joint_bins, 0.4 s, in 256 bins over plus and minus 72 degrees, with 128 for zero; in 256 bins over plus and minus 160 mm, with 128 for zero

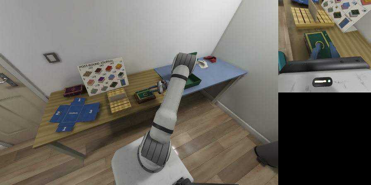R joints 52 50 100 64 74 8, 516 -276 124, 54 71 -45, 84 -42 34, 28. Torso joints 506. Base. Camera -5 114 758, 61 -31 -72, -45 -89 0

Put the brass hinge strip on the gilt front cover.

124 131 109 100 120 102 64 128 128 128 128
